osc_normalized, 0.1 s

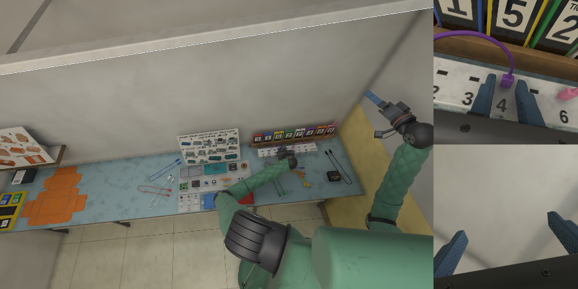R 758 -38 737, 75 65 -14, -42 62 66, 110. L 802 246 61, 71 39 -59, 48 -88 0, 28. Base. Camera -2 228 1422, 42 30 -85, 42 -90 -11

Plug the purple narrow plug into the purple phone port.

[0.000, 0.000, 0.000, 0.000, 0.000, 0.000, -1.00, -0.045, -0.041, 0.032, -0.025, 0.007, 0.013, 0.49, 0.000, 0.000, 0.000]
